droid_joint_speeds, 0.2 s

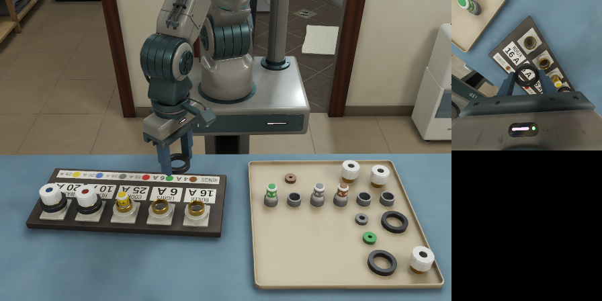R joints -16 19 -36 115 14 50 -79, 479 -104 135, 0 0 -100, 79 -61 1, 50. Torso joints 472. Base. Camera 1145 -11 710, -77 0 -64, 1 100 -1

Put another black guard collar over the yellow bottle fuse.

[0.50, 0.35, -0.05, -0.43, 0.25, 0.17, -0.93, 0.64, 0.002, 0.000, 0.000, 0.00]
